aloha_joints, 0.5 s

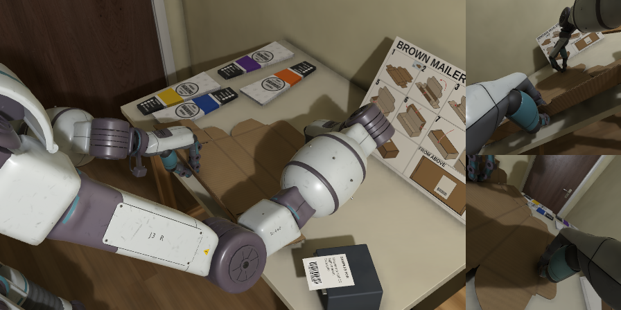R joints 47 14 -15 65 63 -86 -74, 756 -120 826, 1 14 -99, 12 98 14, 0, tips 22 51 153, 30 66 155, 6 66 155. L joints 22 32 -56 133 -20 -85 62, 462 26 885, 28 -1 -96, -96 0 -28, 0, tips 21 -44 152, 29 -61 154, 6 -63 153. Torso joints 549. Base. Camera 26 -799 1762, 42 61 -67, 79 -61 -7
[0.377, 0.560, -0.979, 2.328, -0.352, -1.477, 1.083, 0.00, 0.021, -0.044, 0.152, 0.029, -0.061, 0.154, 0.006, -0.063, 0.153, 0.824, 0.237, -0.267, 1.137, 1.107, -1.496, -1.289, 0.00, 0.022, 0.051, 0.153, 0.030, 0.066, 0.155, 0.006, 0.066, 0.155, 0.549, 0.000, 0.000, 0.000]

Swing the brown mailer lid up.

[0.382, 0.558, -0.976, 2.328, -0.347, -1.480, 1.080, 0.00, 0.027, -0.064, 0.145, 0.029, -0.043, 0.146, 0.007, -0.056, 0.149, 0.821, 0.232, -0.268, 1.114, 1.105, -1.477, -1.311, 0.00, 0.024, 0.076, 0.142, 0.029, 0.048, 0.147, 0.006, 0.058, 0.150, 0.548, 0.000, 0.000, 0.000]
